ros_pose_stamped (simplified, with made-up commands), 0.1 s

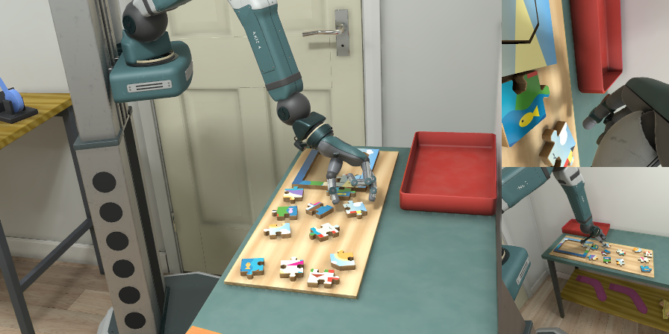R 505 -443 42, -4 -62 -79, 100 -7 0, 41, tips 15 8 124, 15 85 125, 6 44 75. Camera 304 -1659 699, -1 91 -42, 99 -4 -10
pose: {position: {x: 0.5052, y: -0.4433, z: 0.0422}, orientation: {x: 0.692, y: 0.644, z: -0.238, w: 0.225}}
gripper: {position: 0.0408}
thumb: {thumb_x: 0.0149, thumb_y: 0.0085, thumb_z: 0.1240}
index: {index_x: 0.0151, index_y: 0.0849, index_z: 0.1251}
middle: {middle_x: 0.0062, middle_y: 0.0436, middle_z: 0.0746}

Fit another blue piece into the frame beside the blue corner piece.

pose: {position: {x: 0.5061, y: -0.4500, z: 0.0412}, orientation: {x: 0.683, y: 0.644, z: -0.246, w: 0.240}}
gripper: {position: 0.0410}
thumb: {thumb_x: 0.0150, thumb_y: 0.0083, thumb_z: 0.1240}
index: {index_x: 0.0151, index_y: 0.0848, index_z: 0.1251}
middle: {middle_x: 0.0063, middle_y: 0.0436, middle_z: 0.0749}
